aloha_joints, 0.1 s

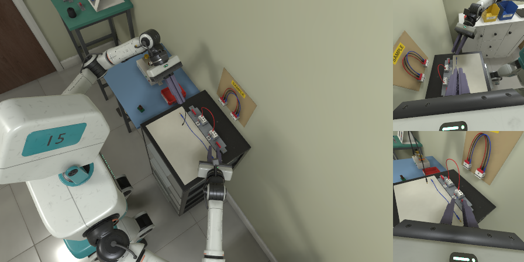R joints 75 60 -78 113 -100 35 3, 551 -109 89, 53 64 -56, 77 -64 -1, 23. L joints 77 40 -43 88 -73 90 -35, 513 107 231, 8 -73 -68, -100 -10 -1, 3. Torso joints 324. Base. Camera 191 -350 1128, 30 31 -90, 83 -56 8
[1.349, 0.700, -0.753, 1.533, -1.273, 1.576, -0.608, 0.02, 1.304, 1.049, -1.365, 1.979, -1.745, 0.619, 0.059, 0.18, 0.324, 0.000, 0.000, 0.000]

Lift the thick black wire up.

[1.348, 0.667, -0.799, 1.614, -1.317, 1.556, -0.523, 0.05, 1.304, 1.049, -1.365, 1.980, -1.747, 0.619, 0.061, 0.18, 0.324, 0.000, 0.000, 0.000]
